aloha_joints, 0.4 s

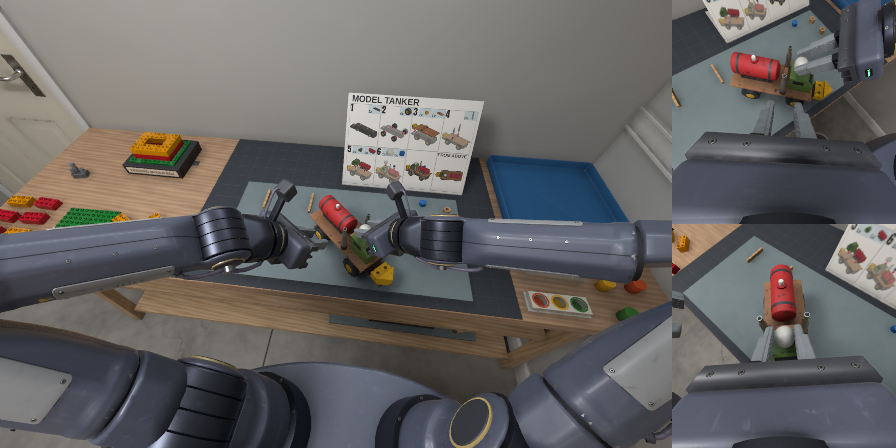R joints 32 38 65 128 76 -29 61, 442 -9 980, 53 52 -67, 70 -71 0, 28. L joints 85 19 113 138 118 -24 30, 371 92 1025, 55 -44 -71, -63 -78 0, 27. Torso joints 495. Base. Camera 46 10 1502, 61 8 -79, 12 -99 0
[1.487, 0.337, 1.969, 2.417, 2.066, -0.418, 0.531, 0.25, 0.555, 0.657, 1.139, 2.234, 1.323, -0.500, 1.070, 0.26, 0.495, 0.000, 0.000, 0.000]

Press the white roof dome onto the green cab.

[1.487, 0.337, 1.970, 2.417, 2.066, -0.418, 0.531, 0.25, 0.561, 0.686, 1.135, 2.246, 1.247, -0.509, 1.122, 0.00, 0.495, 0.000, 0.000, 0.000]
